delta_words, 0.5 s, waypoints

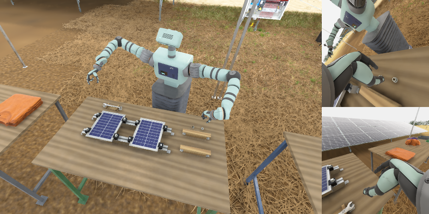R -523 775 1065, 22 71 -66, -95 0 -31, 35, tips 13 7 105, 13 71 105, 5 36 62. L 343 863 762, -3 100 4, 57 5 -82, 15, tips 12 -20 104, 13 -58 105, 5 -37 62. Base. Camera 966, 2 70 72, 100 -3 0

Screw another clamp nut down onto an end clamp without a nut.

R near 1 tipaway 0 open 1i500500500m500500500 L left 2 down 90 near 1 cw 1 open 1t500500500i500500500m501500500 B500500500
